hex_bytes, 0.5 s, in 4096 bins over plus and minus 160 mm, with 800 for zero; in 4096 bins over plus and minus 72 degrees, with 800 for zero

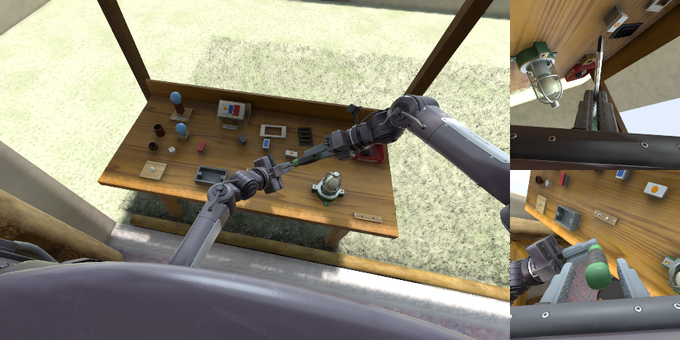R 185 594 432, -65 74 14, 74 60 29, 56. L 108 676 441, 69 44 58, -36 -49 79, 5. Base. Head 11 57. Camera 840, 0 84 54, 100 0 0

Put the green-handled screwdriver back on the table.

698A143A58018037EE4659F46EF6FB8CC9908DDFFF800800800800800
